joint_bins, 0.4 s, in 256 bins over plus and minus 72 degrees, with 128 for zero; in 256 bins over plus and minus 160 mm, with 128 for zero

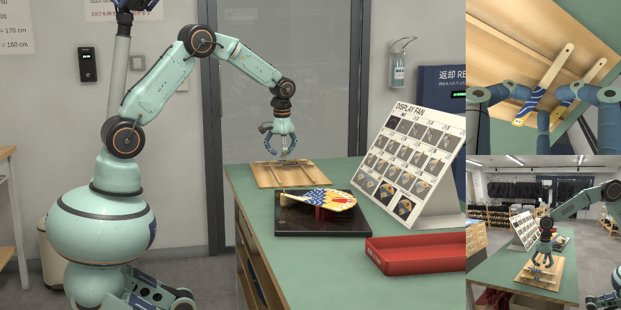R joints -16 25 89 5 53 -73, 503 177 57, 1 12 -99, 6 99 13, 35, tips 0 -26 133, 22 13 133, -22 13 133. Torso joints 164. Base. Camera 110 -1499 452, 12 97 -22, 99 -13 -3

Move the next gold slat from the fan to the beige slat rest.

145 116 137 129 131 129 64 128 128 128 128 128 128 128 128 128 128 128 128 128
